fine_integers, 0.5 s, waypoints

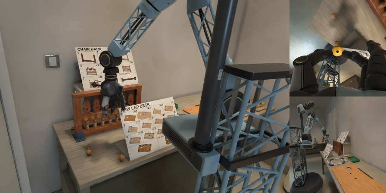R 385 424 1024, -1 1 -100, 76 -65 -1, 25, tips 0 -26 158, 30 95 176, 0 22 161, -30 95 176. Base. Camera -519 640 1469, 85 -38 -35, -39 -92 6
38481,42405,102371,-28444,-13024,73,2523,0,-2626,15824,3034,9522,17640,0,2227,16098,-3034,9504,17569,0,0,0

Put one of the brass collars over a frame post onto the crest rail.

51084,28845,106639,-28756,-12160,192,1075,0,-2031,15530,3034,9509,17650,0,1323,15697,-3034,9478,17583,-17,1,-1
